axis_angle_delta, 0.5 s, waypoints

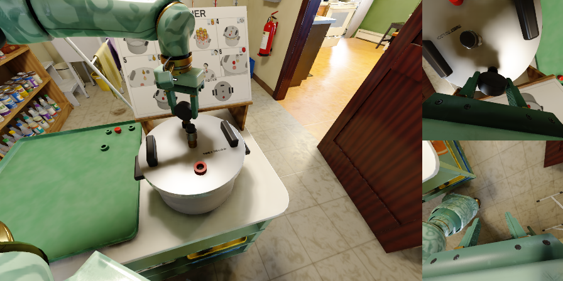R 369 -369 197, 0 0 -100, 43 -90 0, 54. L 507 231 210, 0 0 -100, -1 100 0, 55. Base. Head 21 46. Camera 184 28 477, 65 24 -72, 35 -94 0

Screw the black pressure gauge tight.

right position: 0.0 0.0 0.0
left position: 0.1 0.0 0.0; rotation: 0.00 0.01 1.00 8.0; gripper: 7.3
base: 0.0 0.0 0.0
